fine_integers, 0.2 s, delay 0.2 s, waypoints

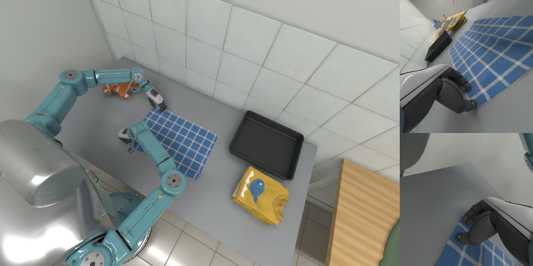R 375 183 797, 2 -2 -100, -40 92 -3, 31, tips 15 23 125, 21 70 126, 4 69 125. L 613 283 798, -1 2 -100, -40 92 2, 31, tips 15 -24 124, 21 -69 125, 4 -70 125. Base. Camera 346 -328 1692, 35 32 -88, 77 -64 7
37515,18318,79704,-6412,30616,-441,3138,1515,2333,12474,2095,7008,12553,431,6935,12519,61269,28340,79753,6447,-30672,-326,3066,1498,-2383,12434,2097,-6938,12493,393,-6960,12533,0,0,0

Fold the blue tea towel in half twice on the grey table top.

37476,18232,79049,-6424,30674,-541,3191,1535,2335,12480,2206,7119,12553,435,6944,12516,61264,28387,78991,6442,-30716,-276,3117,1413,-2331,12433,2093,-6946,12491,397,-7080,12571,9,-47,3
